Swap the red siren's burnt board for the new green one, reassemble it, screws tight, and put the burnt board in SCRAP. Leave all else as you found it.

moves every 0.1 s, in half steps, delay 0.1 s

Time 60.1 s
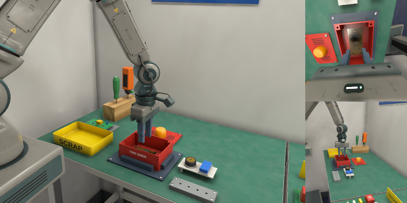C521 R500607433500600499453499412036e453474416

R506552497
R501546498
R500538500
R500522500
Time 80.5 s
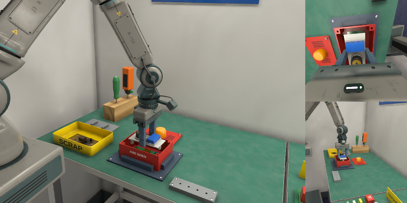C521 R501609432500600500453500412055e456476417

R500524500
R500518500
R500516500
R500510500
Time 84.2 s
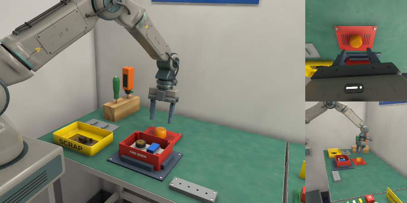C521 R513606470492598481592500462065e469496429

hold
R501518498500502500505
R501536498
R500550500
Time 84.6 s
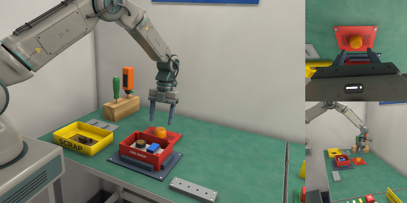C521 R513608469492598481592500461070e469497429

R500552500
R498548499
R500540500
R500522500
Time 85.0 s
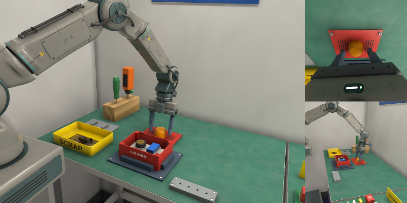C521 R513619469491598481592500461070e472503431

hold
hold
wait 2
R500500500500500500460
R500500500500500500460
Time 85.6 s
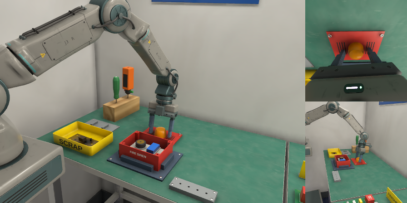C521 R513621469492598481592500461070e473505432

R500500500500500500460
R500500500500500500490
R500490500500500500490
R500474500500500500490
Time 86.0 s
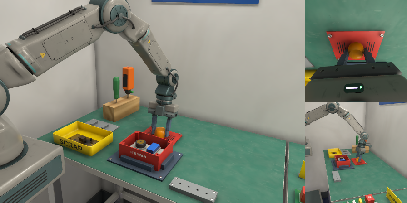C521 R513621469491598481592500461047e473505432

R500454500
R500440500
R498432499
R497432496
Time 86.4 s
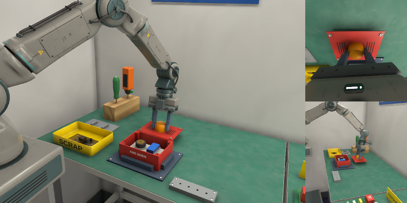C521 R513611469492598481592500461047e470498429

R495438484
R490448465500500500500
R484464446e484452457
R478484431
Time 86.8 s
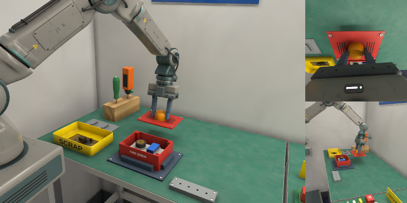C521 R512599466492598481592500461047e467491425

R474496422
R473500419
R474500422
R476500426
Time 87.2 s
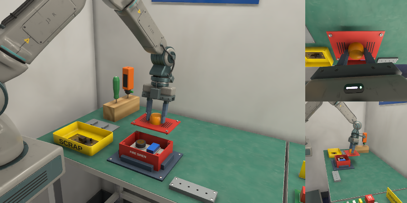C521 R507598450492598481592500461047e463481416

R480504439
R487508457
R494512474
R496516486
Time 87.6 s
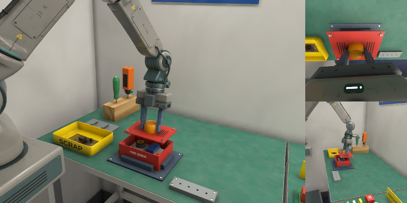C521 R503599437492598481592500461047e461477410

R498516495
hold
hold
hold
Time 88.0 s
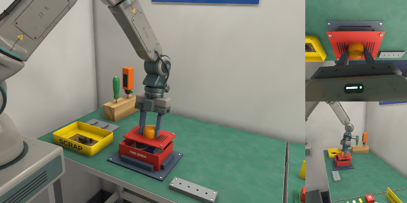C521 R503602435492598481592500461047e462478410

hold
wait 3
R495500493
R490500485
R487500482
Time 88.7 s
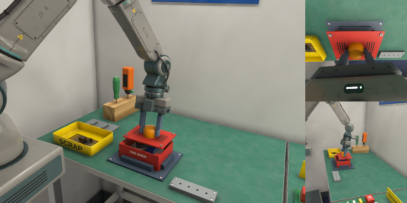C521 R503602434492598481592500461047e462477410

R487502482
R492508489
R496510495
hold
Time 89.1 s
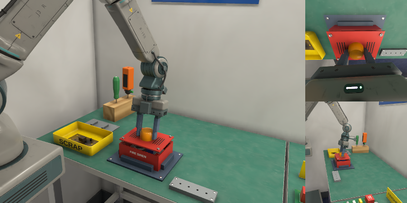C521 R500603431492598481592500461047e461476409

hold
hold
R500500500
R500504500
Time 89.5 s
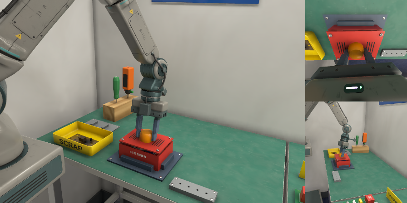C521 R500604431492598481592500461047e461476409

R500504500
R500504500
R500504500
R500504500
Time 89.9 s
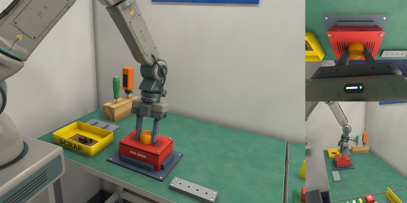C521 R500605431492598481592500461047e462477409

R500504500
R500506500
hold
hold
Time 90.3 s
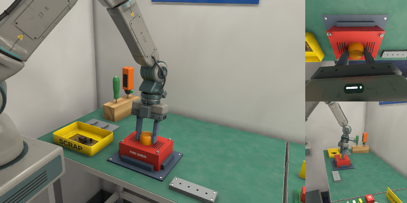C521 R500606431492598481592500461047e462478410

hold
R500498500
hold
hold
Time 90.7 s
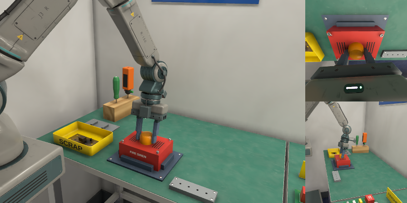C521 R500606431492598481592500461047e462478410

hold
R500500500500500500540
R500500500500500500540
R500500500500500500540
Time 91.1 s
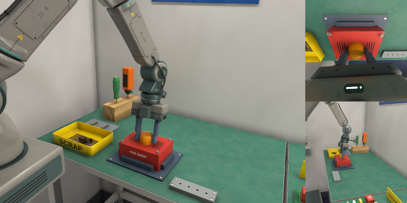C521 R500606431492598481592500461067e462478410

R500500500500500500518
hold
hold
hold
R500490500
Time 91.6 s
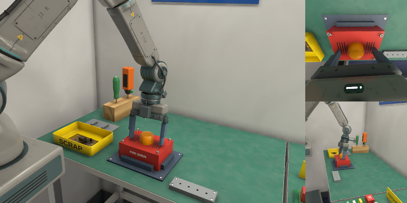C521 R500606431492598481592500461100e462478410

R500476500
R500458500
R500446500
R500444500
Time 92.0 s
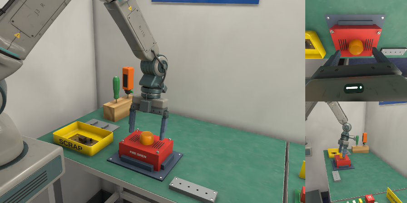C521 R500598431492598481592500461100e458474407

R500446500
R500458500
R498470499
R500484500
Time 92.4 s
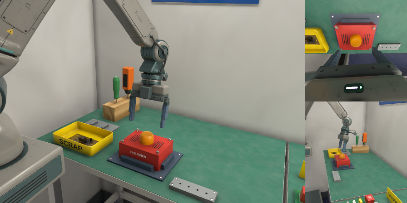C521 R500589431492598481592500461100e454470405

R500494500
hold
hold
hold
R497502505501508498460
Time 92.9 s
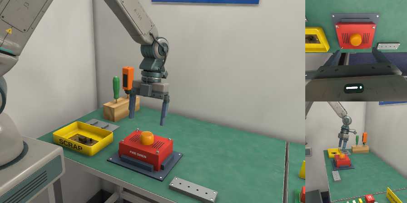C521 R500588431492598481592500461100e453469404

R496504512503520499460
R493508517504532497460
R491510520505544496460
R488512526507554495465
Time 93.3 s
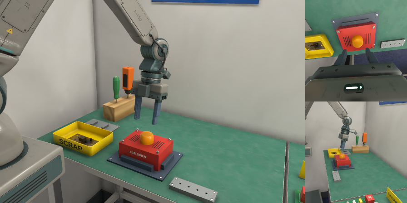C521 R499589434490598485584500445044e453470405

R487512529507560495500
R487514529506562494500
R488514530504562493500
R488512530504560493500
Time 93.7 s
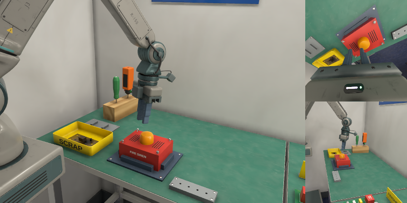C521 R496592440490599494552500415024e452470408

R488512530505560491500
R489514528503562490500
R489512528502562492500
R490512527501558494500
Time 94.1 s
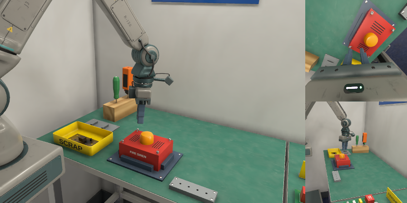C521 R494595446495600499509500400024e449470412

R492512523499552493500
R493518517498542495500
R495524513500530496500
R499532506499516497500
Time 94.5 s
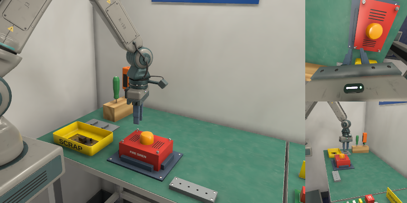C521 R492598450499600500473500404024e446471418

R498536504
R499532502
R500522500
R501512498
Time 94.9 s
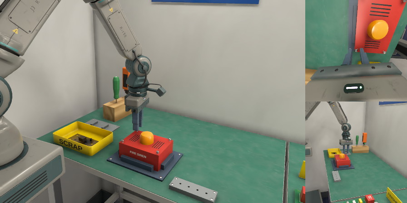C521 R492605451500600499469500405024e448475423

hold
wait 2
R498498499
R497498496
R498500492
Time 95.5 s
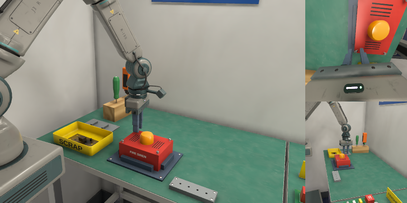C521 R492606451500600500469500405024e449475423

R498500492
R498500492
R496500491
R496500491
